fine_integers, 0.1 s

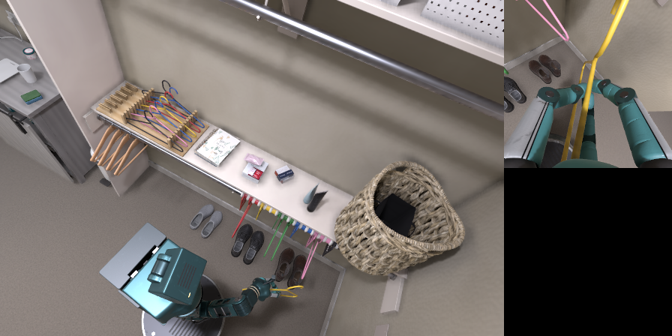R 369 293 890, 60 47 -65, 53 -84 -12, 3, tips 0 -5 150, 9 5 155, -11 6 154. Base. Camera 238 -76 2320, -20 51 -83, 83 55 14
36883,29285,89044,-25030,-6488,-10946,260,0,-520,15040,943,544,15504,-1101,636,15441,0,0,0

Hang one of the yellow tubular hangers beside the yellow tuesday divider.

36884,29082,89120,-24863,-6613,-11000,43,0,-417,15023,865,494,15428,-1137,630,15378,-13,0,0
